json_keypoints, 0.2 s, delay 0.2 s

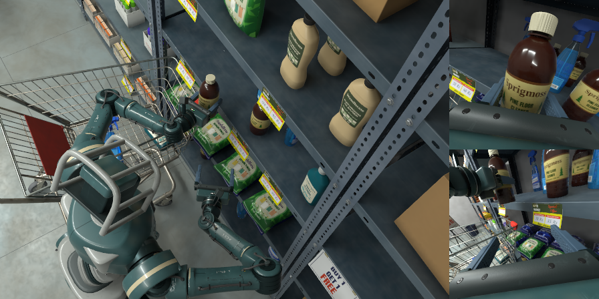R 435 37 940, 64 76 -9, 77 -64 0, 106. L 549 251 1052, 94 32 -11, 33 -94 6, 69. Base. Camera -58 -551 2522, 32 36 -88, 82 -56 7
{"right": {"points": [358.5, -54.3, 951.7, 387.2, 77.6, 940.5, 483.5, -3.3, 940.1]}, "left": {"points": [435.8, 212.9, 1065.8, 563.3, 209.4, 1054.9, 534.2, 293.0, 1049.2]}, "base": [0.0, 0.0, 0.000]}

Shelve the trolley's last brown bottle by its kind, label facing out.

{"right": {"points": [358.3, -54.5, 951.8, 387.0, 77.5, 940.7, 483.2, -3.4, 940.3]}, "left": {"points": [436.8, 204.2, 1066.6, 561.9, 189.6, 1063.3, 547.1, 265.1, 1064.1]}, "base": [0.0, -0.2, 0.000]}
